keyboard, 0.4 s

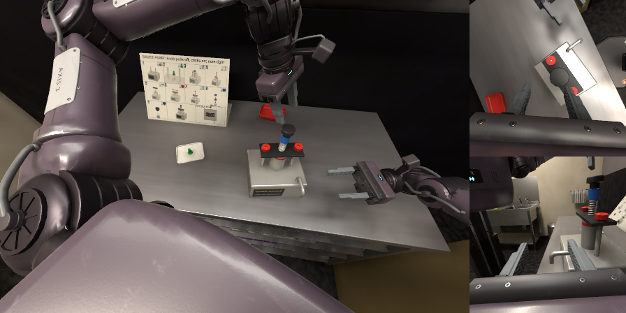R 281 423 214, -100 3 -5, -5 0 100, 64. L 132 280 351, 36 93 -1, -61 23 -76, 54. Base. Camera 605, 0 81 59, 100 0 0

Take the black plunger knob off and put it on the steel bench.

L> d13 r1 s12 i6 e21 j8
